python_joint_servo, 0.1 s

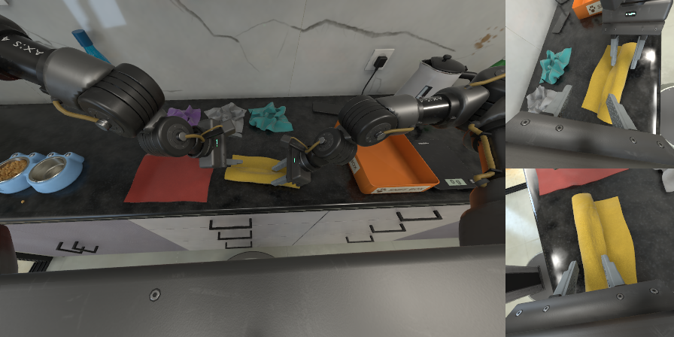R joints 92 40 -102 136 -48 -18 96, 405 -96 48, 17 54 -83, 98 -16 9, 43. L joints 115 23 -113 140 -40 -34 96, 440 23 147, 44 -56 -70, -84 1 -54, 64. Torso joints 684. Base. Head -3 56. Camera 121 -5 517, 56 -3 -83, -5 -100 0
right.servo_j([1.605, 0.697, -1.785, 2.381, -0.839, -0.322, 1.678])
right.gripper.move(0.043)
left.servo_j([2.001, 0.402, -1.969, 2.438, -0.704, -0.593, 1.678])
left.gripper.move(0.064)
torso.move(0.684)
base.move(0.000, 0.000, 0.000)
head.move(-0.054, 0.979)

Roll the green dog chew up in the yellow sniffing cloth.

right.servo_j([1.588, 0.712, -1.782, 2.380, -0.823, -0.325, 1.655])
left.servo_j([1.997, 0.399, -1.968, 2.460, -0.707, -0.651, 1.671])
